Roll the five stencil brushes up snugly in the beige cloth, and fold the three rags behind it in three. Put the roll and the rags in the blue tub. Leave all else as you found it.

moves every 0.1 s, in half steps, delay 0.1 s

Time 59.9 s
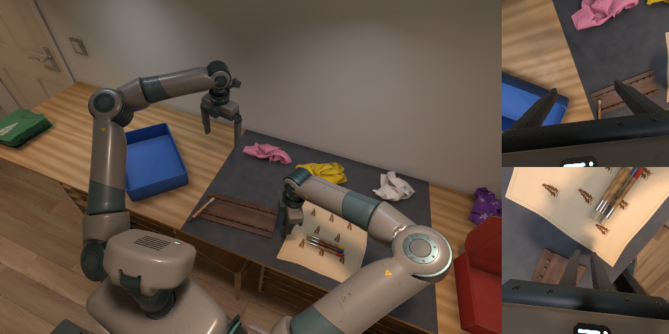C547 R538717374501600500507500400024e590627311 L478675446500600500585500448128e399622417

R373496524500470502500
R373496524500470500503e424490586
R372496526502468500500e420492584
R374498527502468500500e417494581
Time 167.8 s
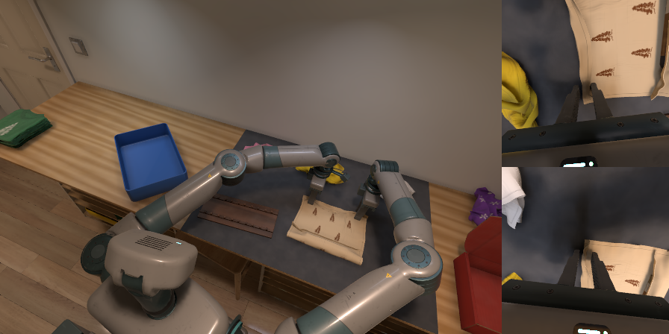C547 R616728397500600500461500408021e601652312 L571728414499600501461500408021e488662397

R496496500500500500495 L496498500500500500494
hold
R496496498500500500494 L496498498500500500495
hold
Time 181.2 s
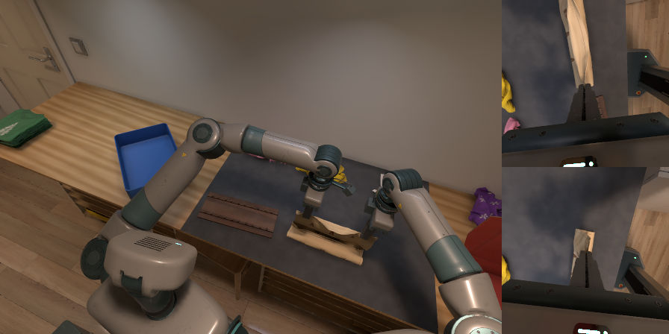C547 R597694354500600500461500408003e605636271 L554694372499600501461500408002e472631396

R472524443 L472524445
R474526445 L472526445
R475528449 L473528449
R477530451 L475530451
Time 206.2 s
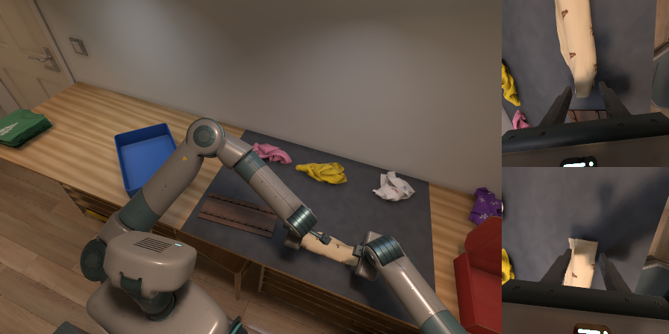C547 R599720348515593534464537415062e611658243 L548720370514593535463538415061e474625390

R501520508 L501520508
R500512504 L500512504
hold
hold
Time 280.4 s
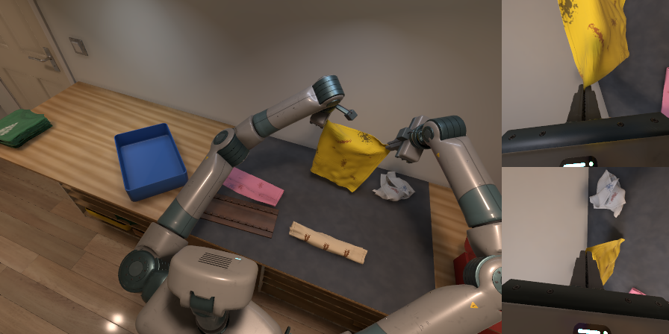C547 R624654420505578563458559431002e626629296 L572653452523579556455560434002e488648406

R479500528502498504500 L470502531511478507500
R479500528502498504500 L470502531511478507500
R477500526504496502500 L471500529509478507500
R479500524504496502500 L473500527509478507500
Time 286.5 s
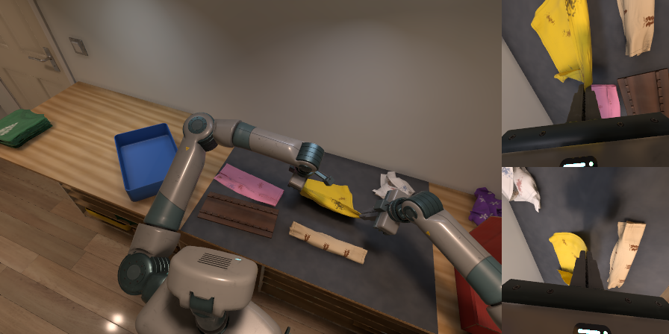C547 R604699376488588546451535420002e641647265 L550698409508593536452535420002e465638412

R464518446496500504500 L464518446487506491500
R469514454 L469516454487506491500
R479510470496500502500 L479510470
hold
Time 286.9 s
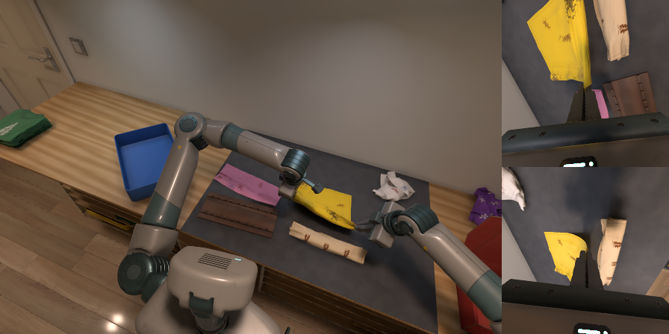C547 R599702367486589544450532419002e641649260 L545702400514595529451532419002e458640415

hold
hold
hold
hold
hold
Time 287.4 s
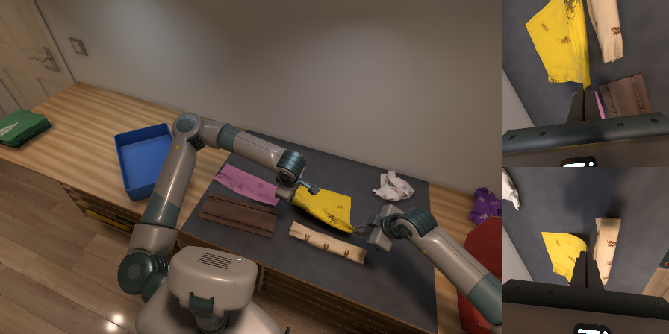C547 R597703365486589543450531419002e642649259 L544703398516595527450531419002e456641416

R503488508502500498500 L501488508504510502500
R508478517504500496500 L508478519508522505500
R513466530506500497500e495482513 L515466530509530507500
R518458536507500495500 L518458536511532507500
R521450545507500495500 L521450545511534507500
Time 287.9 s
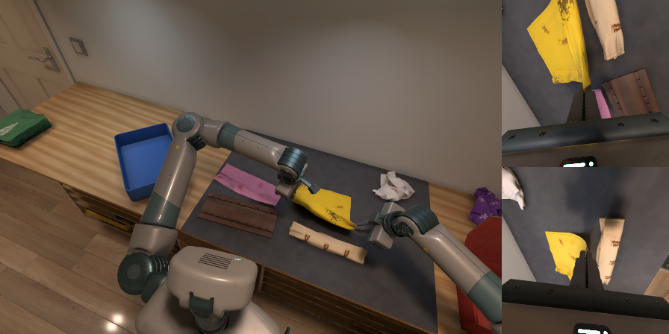C547 R599700367487589544451533419002e641648260 L545700400516595528443532425002e457641415

R525444549507500495500 L525444549513534507500
R526440553509500495500 L528440553513534507500
R528438555509500495500 L530438554513534505500
R528436555509500495500 L530438556513534505500e509482489
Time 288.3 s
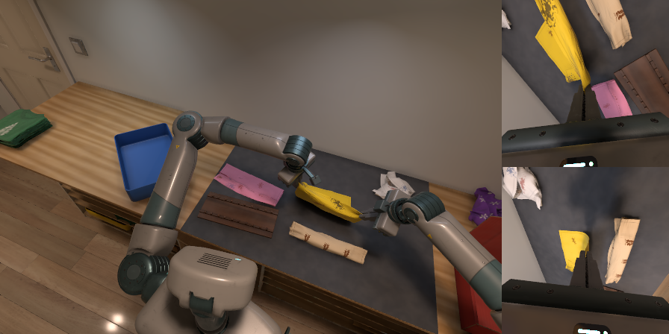C547 R603692375489587547452537421002e640645264 L549692408517594530428533439002e458638414

R528436557507500495500 L530438556513534505500
R528438555507500495500 L530440556513534507500
R528444553507500495500e486476539 L528442553513534507500
R528448553509500495500e486478537 L529446551515534508500
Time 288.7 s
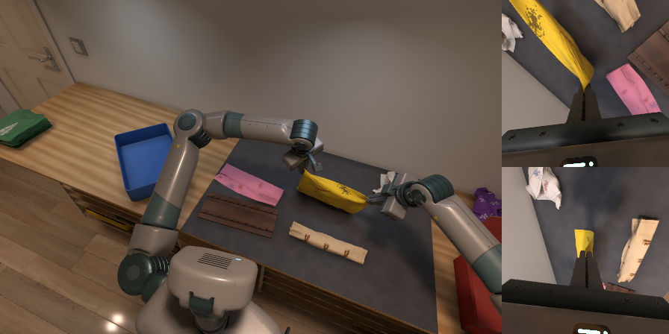C547 R608683384491586551453541422002e638641270 L555683417520592533417534456002e460636412

R529450551509500495500 L529450551517532508500
R528452553507500495500 L528452553517532510500
R530452554507502495500 L528452555517530510500
R532454558507502495500 L530454558517532510500
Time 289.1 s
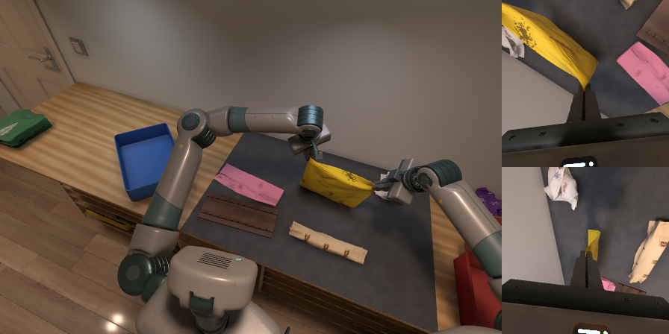C547 R613675393492584554454545424002e636638276 L560674425521591537409532474002e463633410

R534454558507502495500 L530452558517532508500
R532454556507500495500 L530452558517532508500
R532454554507500495500 L528454555519530510500e532490481
R531456552507500495500 L526456555519530510500e532488481
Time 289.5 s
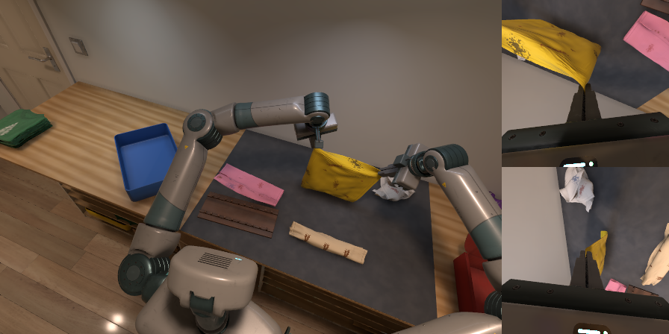C547 R618668403494582557455548425002e633635283 L566667435523589540404528494002e468632408

R531458550507502495500 L526456553519530510500e530490479
R529462545507502495500 L525460549517532510500
R525466543507502495500 L521464545517532510500
R524470537507502493500 L518468538519532510500
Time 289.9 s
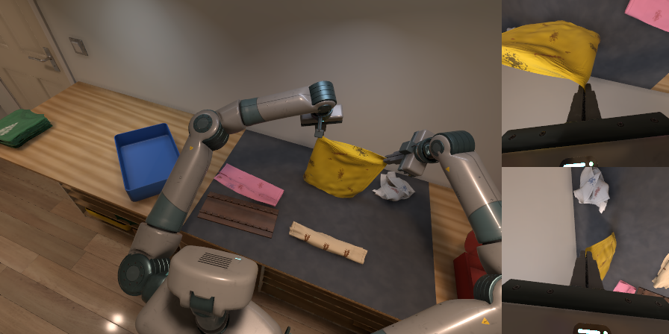C547 R623661411495580560456552427002e630634290 L571661443526586544403522513002e473630405

R519474530507502493500 L512472534517530508500
R514482518 L506480523513522505500
hold
hold
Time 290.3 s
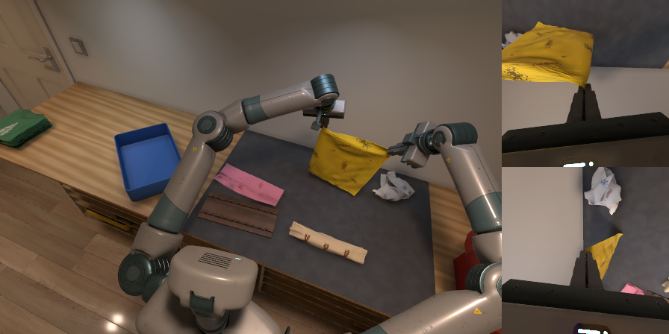C547 R626657417497578562457555429002e629633294 L574656449529583547406516530002e475630403

hold
hold
hold
hold
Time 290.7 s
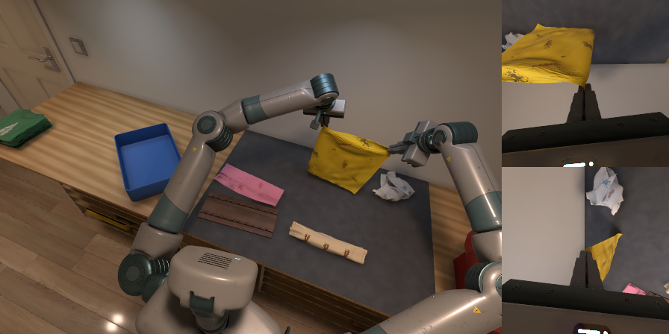C547 R626657417498578563457556429002e628633295 L575656449530583548407515532002e475630403

hold
hold
hold
hold
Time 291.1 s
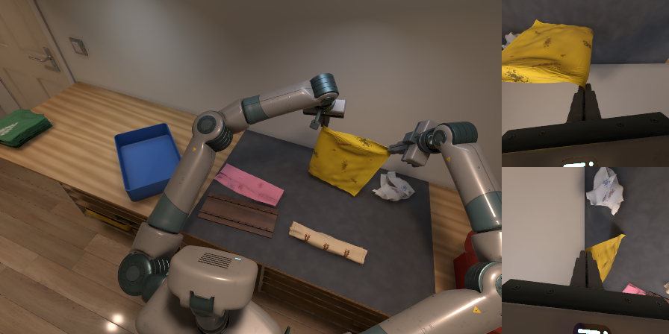C547 R626657417498578563457556429002e628633295 L575656449530583548407515532002e475630403

hold
hold
hold
hold
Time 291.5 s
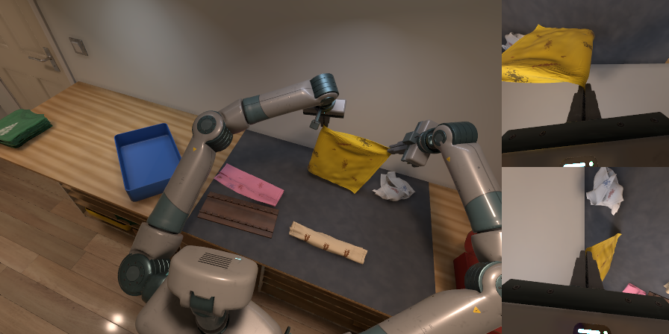C547 R626657417498578563457556429002e628633295 L575656449530583548407515532002e475630403

hold
hold
hold
hold
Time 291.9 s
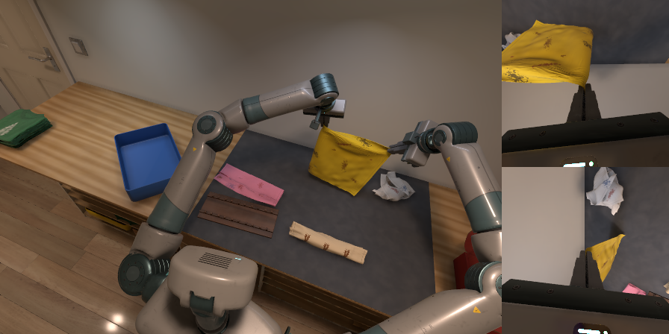C547 R626657417498578563457556429002e628633295 L575656449530583548407515532002e475630403

hold
hold
hold
hold
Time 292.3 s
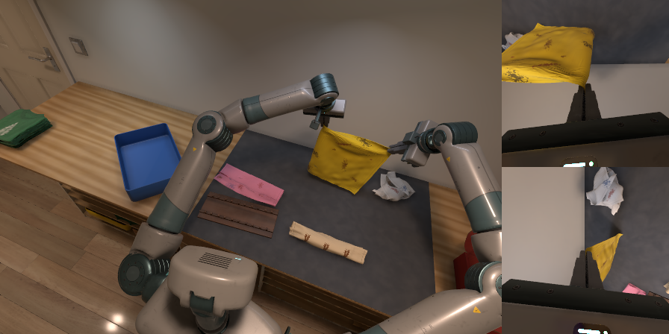C547 R626657417498578563457556429002e628633295 L575656449530583548407515532002e475630403

hold
hold
hold
hold
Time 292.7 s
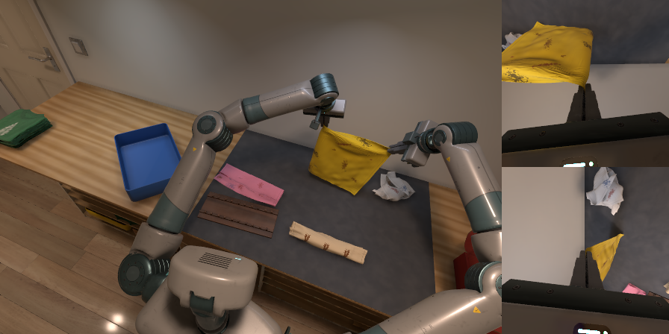C547 R626657417498578563457556429002e628633295 L575656449530583548407515532002e475630403

hold
hold
hold
hold
